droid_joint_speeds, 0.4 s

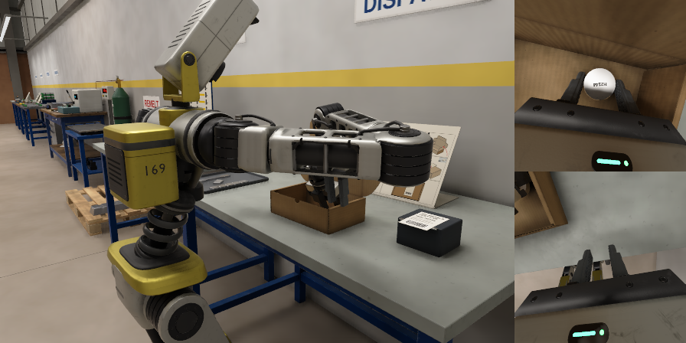R joints 86 64 -78 135 -94 94 70, 346 -216 142, 17 0 -99, 0 -100 0, 30. L joints 68 4 -81 79 -139 85 74, 528 -40 18, 46 2 -89, 2 -100 -1, 53. Torso joints 409. Base. Camera -353 -831 431, 58 78 -23, 80 -60 -2

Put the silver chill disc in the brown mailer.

[0.00, 0.00, 0.00, 0.00, 0.00, 0.00, 0.00, 0.73, 0.03, 0.00, 0.02, 0.02, 0.02, 0.04, 0.00, 0.42, 0.000, 0.000, 0.000, 0.000]
